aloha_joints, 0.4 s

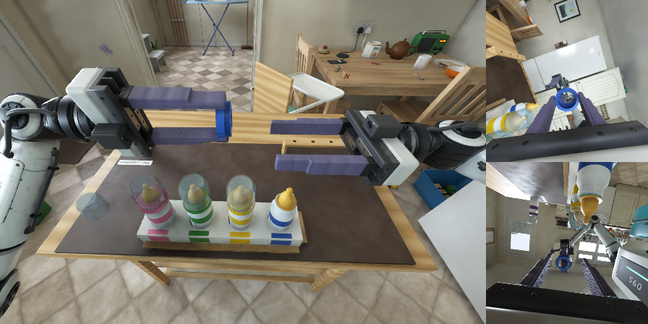R joints 55 69 -59 121 -16 42 -84, 379 -59 1121, 2 100 0, -100 2 0, 74. L joints 32 35 -13 120 -63 64 41, 387 34 1160, 0 -100 0, -18 0 98, 56. Torso joints 344. Base. Head 0 46. Camera 151 0 1314, 70 0 -72, 0 -100 0
[0.553, 0.616, -0.222, 2.089, -1.093, 1.117, 0.708, 0.44, 0.953, 1.210, -1.026, 2.105, -0.271, 0.726, -1.467, 0.58, 0.344, 0.000, 0.000, 0.000, -0.001, 0.801]

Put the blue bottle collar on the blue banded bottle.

[0.568, 0.627, -0.274, 2.102, -1.102, 1.058, 0.881, 0.31, 1.075, 1.154, -1.033, 2.088, -0.327, 0.723, -1.314, 0.58, 0.344, 0.000, 0.000, 0.000, -0.001, 0.801]
